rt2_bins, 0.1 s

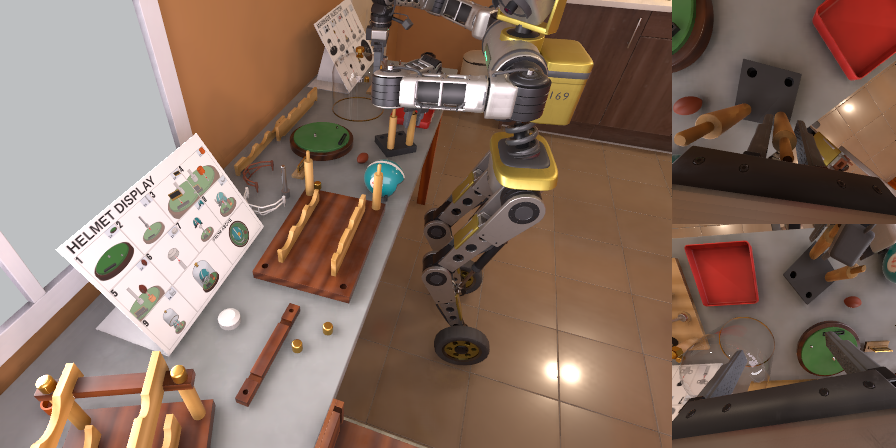R 410 -230 250, 0 0 -100, 0 100 0, 110. L 278 -123 105, 12 -22 -97, -87 -49 0, 30. Base. Camera 301 1150 785, 13 -73 -67, -98 -18 0

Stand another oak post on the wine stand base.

0 128 128 128 128 128 128 0 128 128 128 128 128 128 254 128 128 128
